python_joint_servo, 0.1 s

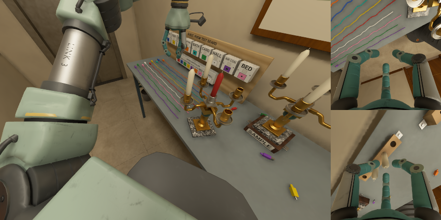R joints 120 71 -122 53 -124 118 -37, 412 -688 129, -6 -3 -100, -92 40 4, 34, tips 0 -25 146, 22 12 146, -21 13 147. L joints 126 21 -118 53 -101 127 -142, 584 222 311, -2 3 -100, -56 -83 -1, 36, tips 0 26 147, 22 -13 146, -22 -13 147. Torso joints 324. Base. Camera 97 33 498, 61 30 -73, 44 -90 0
right.servo_j([2.094, 1.237, -2.121, 0.918, -2.156, 2.059, -0.651])
right.gripper.move(0.034)
right.move_thumb(0.000, -0.025, 0.146)
right.move_index(0.022, 0.012, 0.146)
right.move_middle(-0.021, 0.013, 0.147)
left.servo_j([2.203, 0.358, -2.060, 0.929, -1.767, 2.216, -2.473])
left.gripper.move(0.036)
left.move_thumb(0.000, 0.026, 0.147)
left.move_index(0.022, -0.013, 0.146)
left.move_middle(-0.022, -0.013, 0.147)
torso.move(0.324)
base.move(0.000, 0.000, 0.000)

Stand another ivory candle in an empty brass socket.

right.servo_j([1.998, 1.267, -2.079, 0.960, -2.104, 1.959, -0.573])
right.move_middle(-0.022, 0.013, 0.147)
left.move_thumb(0.000, 0.025, 0.147)
left.move_index(0.022, -0.012, 0.146)
